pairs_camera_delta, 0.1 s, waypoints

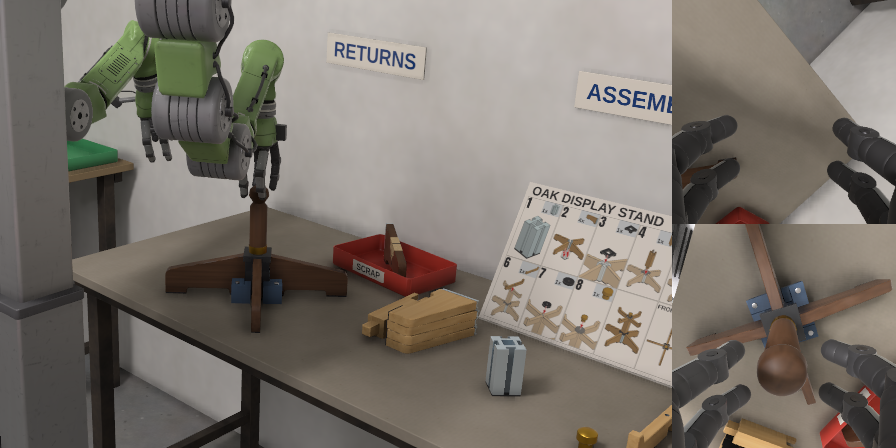R -157 -75 1842, -5 95 32, 22 -30 93, 55, tips 20 -36 147, 18 35 147, -18 35 147, -18 -35 147. L -393 -177 2028, 6 80 59, -7 -59 81, 69, tips 19 43 147, 18 -42 147, -18 -43 147, -18 43 147. Base. Camera 758, 5 -95 -32

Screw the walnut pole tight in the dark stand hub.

R: position x=+1 y=-25 z=-19 rotation rx=+0.0 ry=+0.0 rz=+0.0 grip=+1 thumb thumb_x=-2 thumb_y=+0 thumb_z=+0 index index_x=+0 index_y=+0 index_z=+0 middle middle_x=+0 middle_y=+1 middle_z=+0 ring ring_x=+0 ring_y=-1 ring_z=+0 | L: position x=+0 y=+0 z=+0 grip=+1 thumb thumb_x=+0 thumb_y=+0 thumb_z=+0 index index_x=+0 index_y=-1 index_z=+0 middle middle_x=+0 middle_y=-1 middle_z=+0 ring ring_x=+0 ring_y=+0 ring_z=+0 | base forward=+0 left=+0 turn_left=+0.0
